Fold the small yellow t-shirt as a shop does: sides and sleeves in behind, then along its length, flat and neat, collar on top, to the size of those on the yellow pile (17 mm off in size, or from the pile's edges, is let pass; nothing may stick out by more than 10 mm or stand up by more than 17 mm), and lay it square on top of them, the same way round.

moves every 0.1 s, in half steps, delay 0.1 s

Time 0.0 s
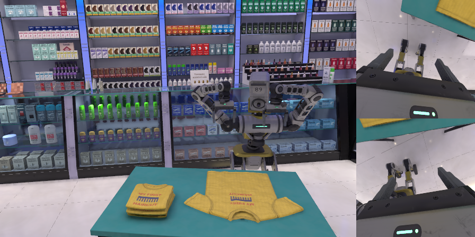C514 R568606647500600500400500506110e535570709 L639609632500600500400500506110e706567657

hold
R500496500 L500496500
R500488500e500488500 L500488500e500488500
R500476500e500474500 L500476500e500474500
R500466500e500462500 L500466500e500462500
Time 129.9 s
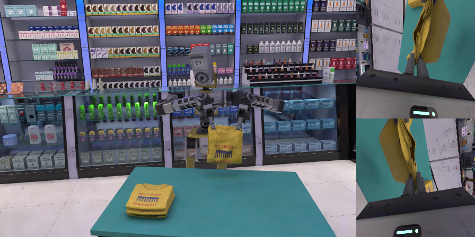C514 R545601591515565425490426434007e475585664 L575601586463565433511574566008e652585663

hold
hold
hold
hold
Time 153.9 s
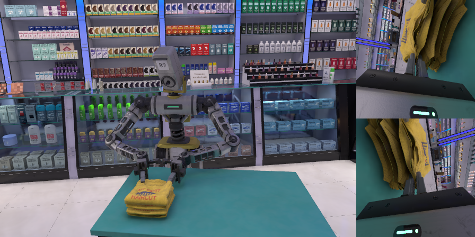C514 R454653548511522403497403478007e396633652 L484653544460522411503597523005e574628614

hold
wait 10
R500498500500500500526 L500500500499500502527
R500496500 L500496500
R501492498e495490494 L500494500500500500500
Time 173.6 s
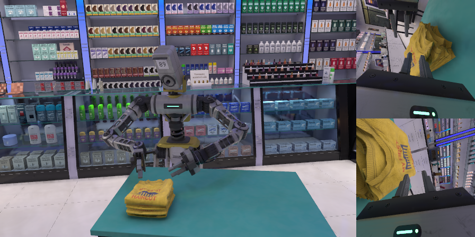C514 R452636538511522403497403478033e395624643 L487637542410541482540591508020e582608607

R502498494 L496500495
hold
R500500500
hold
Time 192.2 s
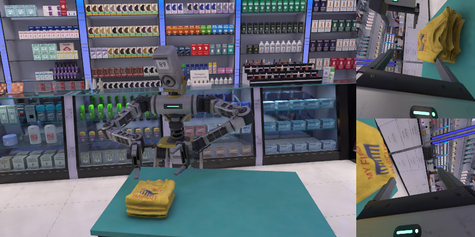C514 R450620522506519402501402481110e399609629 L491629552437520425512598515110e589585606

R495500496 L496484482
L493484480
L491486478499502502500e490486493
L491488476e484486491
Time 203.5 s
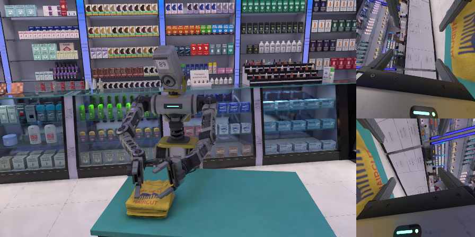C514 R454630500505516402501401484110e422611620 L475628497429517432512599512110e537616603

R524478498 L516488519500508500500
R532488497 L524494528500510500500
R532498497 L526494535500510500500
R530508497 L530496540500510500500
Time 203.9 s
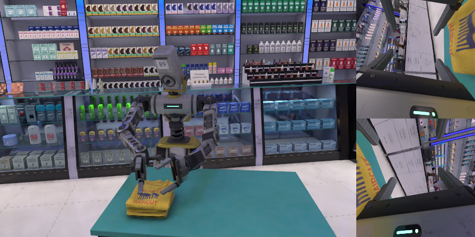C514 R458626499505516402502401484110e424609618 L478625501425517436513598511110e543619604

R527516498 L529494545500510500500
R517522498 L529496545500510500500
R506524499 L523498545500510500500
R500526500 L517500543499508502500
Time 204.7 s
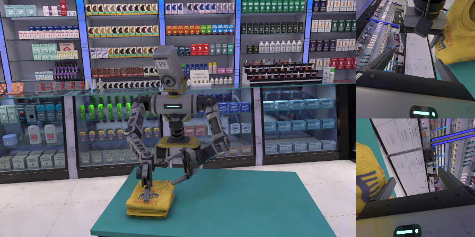C514 R464635499505516402501401484110e435613619 L488625520417517448514599509110e561632615

R500530500 L510506540500510500500
R500524500 L508508539500508500500
R500516500 L506508535500508500500
R500508500 L505508529
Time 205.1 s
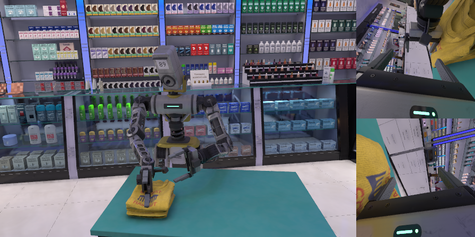C514 R464641499505516402501401484110e439613619 L490626528413517453515598508110e565635619

L506506522500506500500
L502504514
L501502508
hold
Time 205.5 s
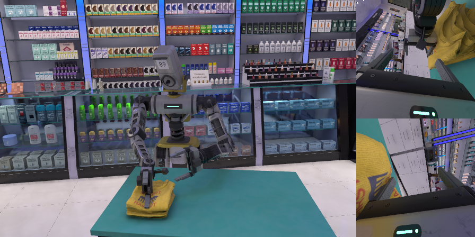C514 R464642499505517402501401484110e439613619 L491627532412517456515599508110e567636621

hold
hold
R500494500
R500486500
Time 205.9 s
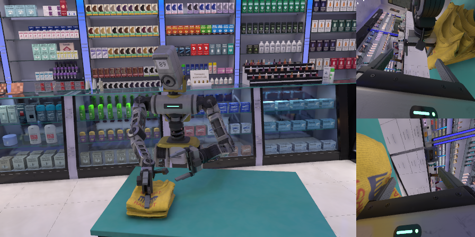C514 R464642499505517402501401483110e439614619 L491627533412517456515599508110e567636621

R497476500
R497468500
R499466502
R499468502
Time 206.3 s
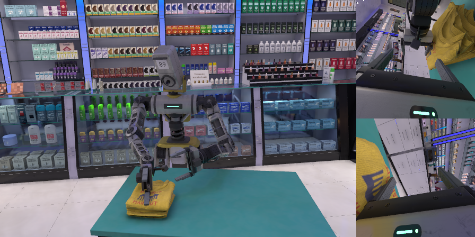C514 R463636499505516402501401484110e434613619 L491627533412517456515599508110e567636621

R499470502
R496470502e478484496
R494474505e472486497
R485476506
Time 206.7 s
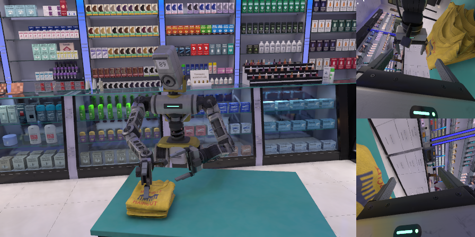C514 R463630499505516401501401484110e429610618 L491627533412517456515599508110e567636621

R480478510
R477478510
R480486510
R486490505
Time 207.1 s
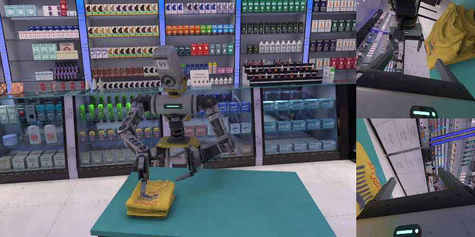C514 R459626501505516402501401484110e423609619 L491627533412517456515599508110e567636621

R493496502
hold
hold
hold
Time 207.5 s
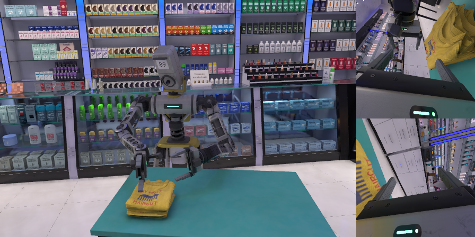C514 R457624502505516402501401484110e420609619 L491627533412517456515599508110e567636621

R499500504 L495500496
R497500510 L492498491
R493500520 L485496486500498500500
R489500527 L480496480500496500500
R489498532 L478496476500496500500
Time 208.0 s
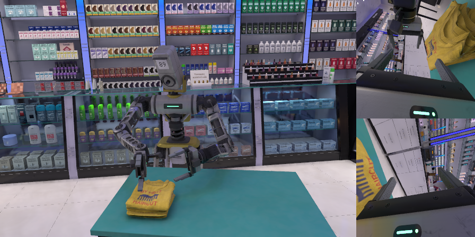C514 R457624505505516402501401484110e416610621 L489627531412517455515599508110e565635619

R489498532 L478496476500496500500
R490500530 L478496476500494500500
R490502530 L478498476500494500500
R487502533 L475500476500496500500
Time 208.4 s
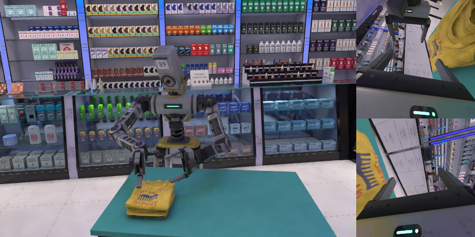C514 R454624512505517402501401484110e409612625 L484626525414517452515599508110e559633615

R486504535 L474502475500496500500
R488506536 L473502472500494500500
R486506535 L472504471
R487510533 L472504471500496500500
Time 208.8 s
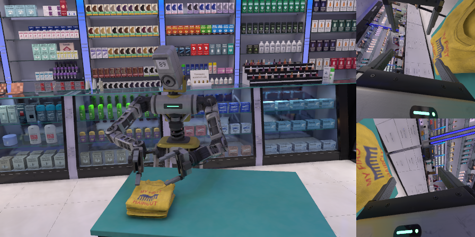C514 R452625518505516402501401484110e404614629 L479626521415517450515599509110e555631613

R488512529 L475506473500496500500
R492512521 L478508479500494500500
R495512514 L483508482500494500500
R497518508 L488512489500496500500
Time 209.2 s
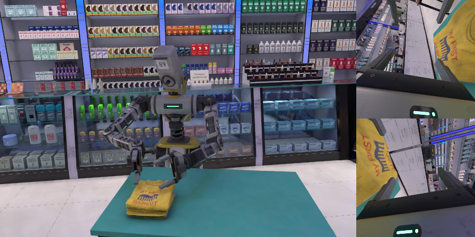C514 R449627525505516402501401484110e399616633 L474627515417517447514599509110e548628610

R498524506 L496514492500496500500
R498528503e502508504 L496520495500496500500
R499532502 L497530498500494500500
R499538502 L498536499500494500500
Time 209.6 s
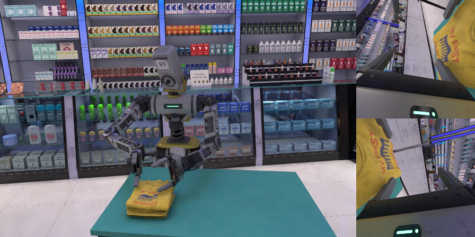C514 R449632526505516401501401484110e399618635 L472631513418517445514599510110e545628610

R502540501 L498538499
R500530500 L498530499500498500500
R500520500 L500520500500498500500
R500510500 L503510500
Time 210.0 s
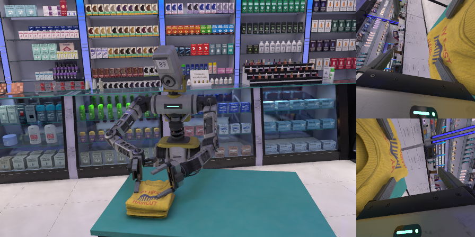C514 R449640526505516401502401484110e401622636 L472638513420517442514599510110e543630611

L500504500
hold
hold
hold
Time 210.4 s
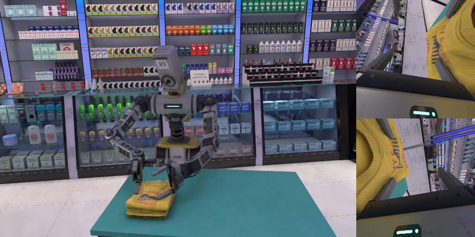C514 R449641526505516402501401484110e401622636 L472639513420517442514599510110e543630612

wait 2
R500494500 L501496498500498500500
R500488500 L501488498
R500478500 L502476501
R502470501 L503466502500498500500
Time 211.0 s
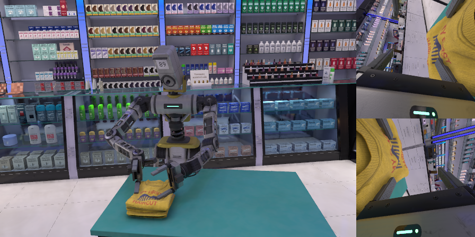C514 R449639526505517402501401484110e400621636 L472638513421517441514599510110e544630611

R503464500 L505460504500496500500
R503468500 L506460505500496500500
R506474502 L514470508500496500500e529502502
R512476501 L519482514500496500500
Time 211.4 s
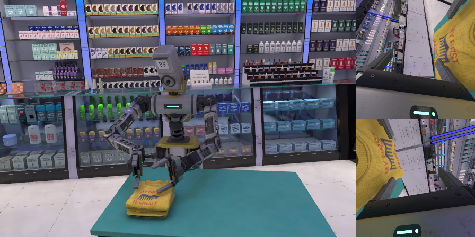C514 R449633526505516402501401484110e399619635 L473630513422517440514599511110e547630611

R522480501 L529490525500496500500
R530484503 L536492532500496500500
R536490502 L542492537500496500500
R536496502 L546494542500496500500
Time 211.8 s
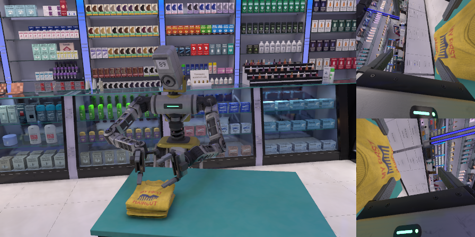C514 R454628527505516402501401484110e402618632 L480627519425517437513598511110e557634616

R536504502 L545496544500496500500
R536512502e523506490 L541498546500496500500
R527516501e522506491 L535498544499496502500
R513518500e513508500 L529500542499496502500
